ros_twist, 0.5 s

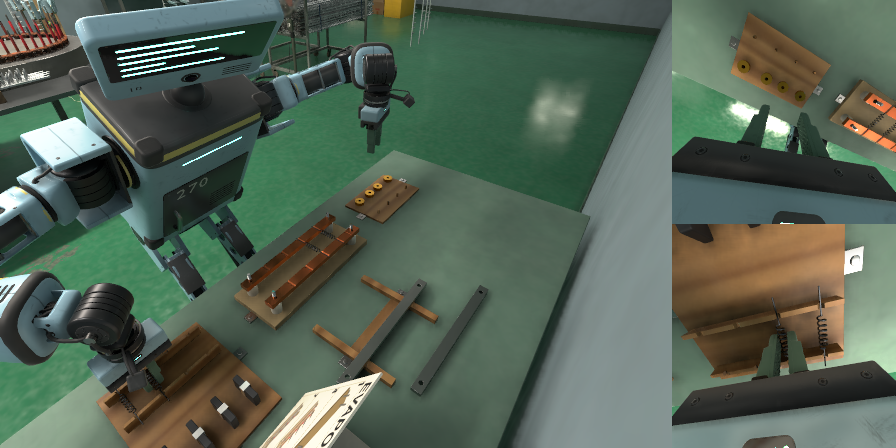R 399 -382 25, 0 0 -100, -1 -100 0, 11. L 384 375 185, 0 0 -100, 25 -97 0, 40. Base. Camera 879 -412 674, -48 59 -65, 78 62 -2

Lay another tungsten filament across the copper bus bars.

right_twist: {linear: {x: 0.001, y: 0.007, z: 0.098}, angular: {x: 0.00, y: 0.00, z: 0.00}}
right_gripper: {position: 0.010}
left_twist: {linear: {x: 0.000, y: 0.000, z: 0.000}, angular: {x: 0.00, y: 0.00, z: 0.00}}
left_gripper: {position: 0.040}
cmd_vel: {linear: {x: 0.000, y: 0.000}, angular: {z: 0.000}}
